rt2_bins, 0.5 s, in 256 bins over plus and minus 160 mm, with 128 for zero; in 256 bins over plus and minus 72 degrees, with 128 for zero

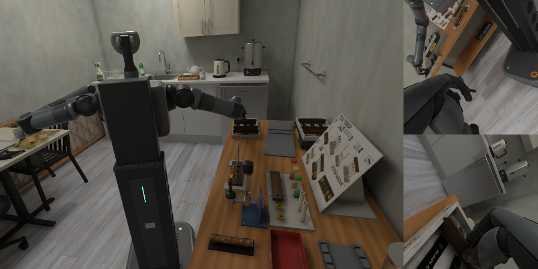R 550 -667 41, -3 -43 -90, 98 -20 7, 0, tips 16 38 123, 24 54 125, 6 54 124, -14 43 56. L 394 257 173, 34 4 -94, 33 93 15, 25, tips 18 -18 107, 27 -75 109, 6 -44 75, -13 -40 67. Base. Camera -1031 -205 662, 91 -8 -41, -11 -99 -6

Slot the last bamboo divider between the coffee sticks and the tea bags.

0 128 128 128 128 128 128 242 124 106 136 129 144 134 128 138 132 128 128 128 128 128 128 128 128 128 188 128 128 128 128 128 128 128 128 128 128 128 128 128 128 128
